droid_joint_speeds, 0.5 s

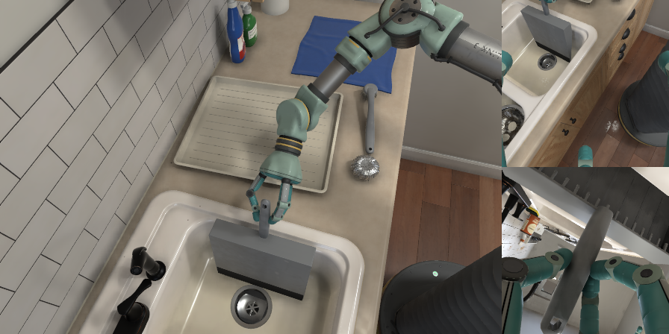R joints -64 107 27 86 7 38 -37, 546 -427 110, 64 61 -46, -70 72 -3, 13, tips 0 -22 146, 5 10 141, -6 10 141. L joints 72 34 -37 102 -106 111 -131, 464 67 319, -8 -76 -64, -95 -13 28, 142, tips 0 82 147, 71 -41 147, -71 -41 147. Torso joints 440. Camera 666 -149 801, -18 -51 -84, -90 44 -7

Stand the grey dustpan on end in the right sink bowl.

[0.06, 0.04, -0.29, -0.07, 0.36, 0.26, -0.47, 0.91, 0.000, 0.000, 0.000, 0.002, 0.000, 0.002, 0.000, 0.000, 0.000, 0.00, 0.00, 0.00, 0.00, 0.00, 0.00, 0.00, 0.00, 0.000, 0.000, 0.000, 0.000, 0.000, 0.000, 0.000, 0.000, 0.000, 0.001]
